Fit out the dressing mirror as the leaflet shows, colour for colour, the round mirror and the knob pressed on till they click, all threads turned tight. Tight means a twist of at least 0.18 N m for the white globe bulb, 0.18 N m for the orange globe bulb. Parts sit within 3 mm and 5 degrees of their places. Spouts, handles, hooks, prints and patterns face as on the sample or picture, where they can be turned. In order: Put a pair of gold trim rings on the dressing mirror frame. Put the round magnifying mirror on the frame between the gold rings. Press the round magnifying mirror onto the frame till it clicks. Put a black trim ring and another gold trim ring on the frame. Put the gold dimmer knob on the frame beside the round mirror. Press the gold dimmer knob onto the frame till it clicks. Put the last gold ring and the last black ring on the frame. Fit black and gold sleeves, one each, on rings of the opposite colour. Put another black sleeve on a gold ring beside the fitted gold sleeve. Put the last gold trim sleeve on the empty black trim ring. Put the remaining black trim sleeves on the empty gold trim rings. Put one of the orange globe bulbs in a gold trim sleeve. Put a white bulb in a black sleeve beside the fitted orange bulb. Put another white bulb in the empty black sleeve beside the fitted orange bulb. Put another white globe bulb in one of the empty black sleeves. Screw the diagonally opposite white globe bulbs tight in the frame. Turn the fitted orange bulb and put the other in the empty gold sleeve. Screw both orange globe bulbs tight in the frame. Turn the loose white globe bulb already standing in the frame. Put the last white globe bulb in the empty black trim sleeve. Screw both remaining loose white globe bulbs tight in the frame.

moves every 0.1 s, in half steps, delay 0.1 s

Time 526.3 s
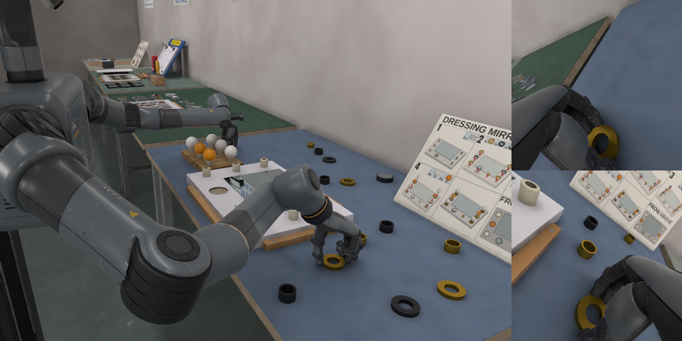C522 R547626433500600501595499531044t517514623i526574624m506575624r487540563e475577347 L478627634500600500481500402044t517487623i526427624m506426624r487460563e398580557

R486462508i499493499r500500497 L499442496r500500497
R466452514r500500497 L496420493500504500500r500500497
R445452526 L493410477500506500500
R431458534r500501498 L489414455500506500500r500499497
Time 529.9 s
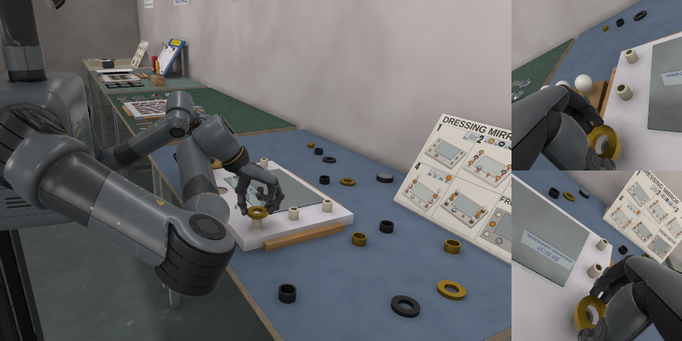C522 R504611461500600500595500530044t517514623i526574625m506575625r487542557e481580363 L463612544499600499461499408044t516487623i526427624m506426624r486457557e377612531

R500514500 L499512498
R500514500 L500514500
R500518500 L501518502
R500520500 L498522501
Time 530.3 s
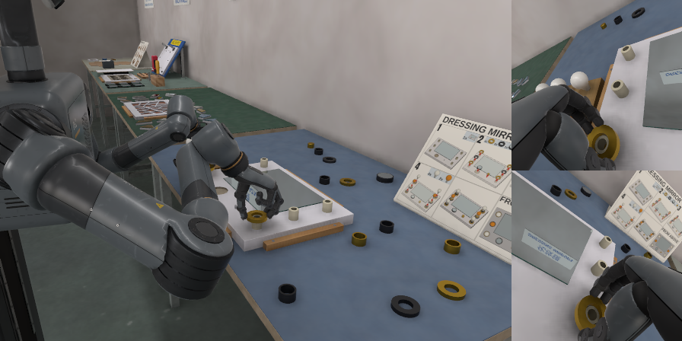C522 R504614461500600500595500530044t517514623i526574625m506575625r487542557e480581363 L464616544499600499461499408044t516487623i526427624m506426624r486457557e375612530

R500522500 L498522499
R498522501 L500520500
R500518500e499502496 L500516500t502485499m500507499
R500512500e501498496 L500512500
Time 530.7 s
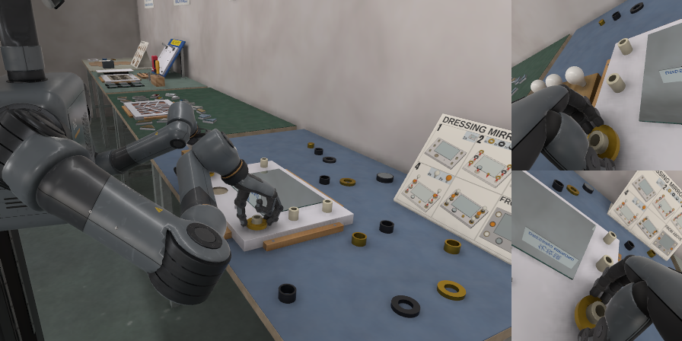C522 R504619461500600500595500530044t517514623i526574625m506575625r487542557e479582362 L463620544499600499461499408044t516487623i526427624m506426624r486457557e373613529

R499504498499500498500
hold
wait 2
Rt501507500i500497500m500496499 Lt500493499i500503499m500504499
R500498500t500501500i500499500m500499500 L500500500t500499500i500500501m500501500
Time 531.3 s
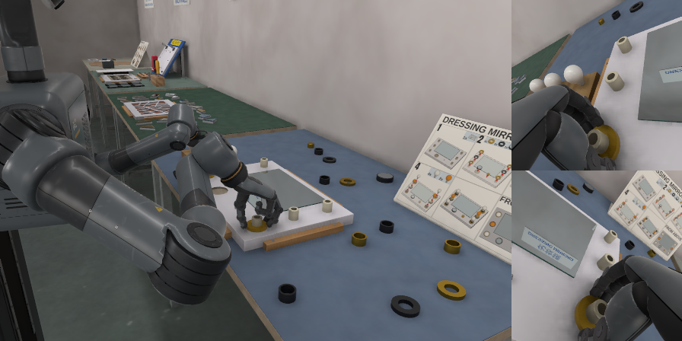C522 R504619461501600500595499530044t517513623i526574625m506575625r487542557e479582362 L463621544499600499461499408044t517487624i526427624m506426625r486457557e372613529

Rt500499500i500501500m500501500 Lt500501500i500499500m500499500
Rt500499500i500502500m500502500 Lt500501500i500498500m500498500
Rt500499500i500503500m500503500 L500498500t500501500i500498500m500497500
R501498502t500498500i500503500m500503500 Lt500502500i500497500m500497500
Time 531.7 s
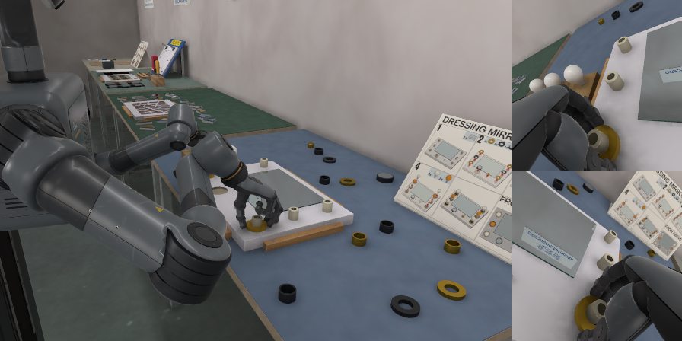C522 R504619461501600500595499530049t516511623i526576625m506576625r487542557e479582362 L463621544499600499461499408048t517489624i526425625m506425625r486457557e373613529

R501496502t500493500i501510500m500510500r500499503 L500496500t500507500i501490500m500489500r500502504
R500492500t500492500i501512500m500511500r500499505 L500492500t500508500i501488500m500488500r500502506
R500478500t500495500r500499505 L500476500t500504500r500502507e512494511
R503464495r500499506 L503456503500502500500r500501505
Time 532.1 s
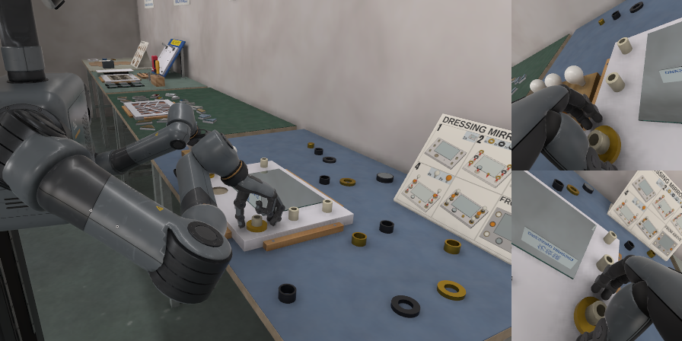C522 R504618461501600500595499530066t516505624i527587625m506587625r487541561e480581362 L463619544499600499461499408066t517496624i527414625m506413625r487459561e374612530

R521458479500496500500t501500500 L520438519500512500500r500501504
R540460459501494502500r500500503 L539428535502522499500i500499500r500500502
R555466445501492502500 L552424545502526499500
R563472436500492500500r500500501 L558424550502528499500r500500501
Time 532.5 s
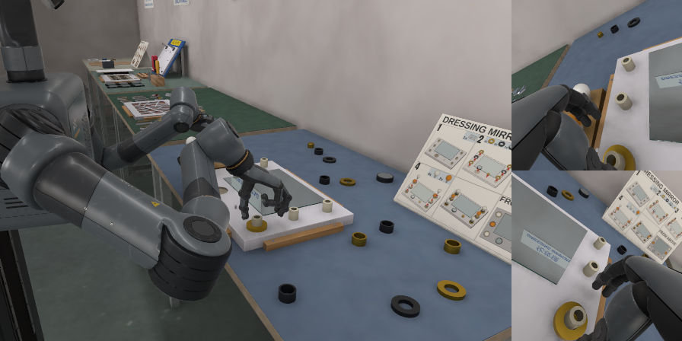C522 R510609455500600500594500533069t517504623i527589625m506589625r487540566e479576354 L469605550500600499451499413068t517496624i527412625m506411625r487460566e385608536

R563476436500492500500e483462440 L559426554502528499500
R556480442500492500500 L557428554502528499500
R546484456500494500500 L557430552502526499500
R534488465500496500500 L554432551501526498500
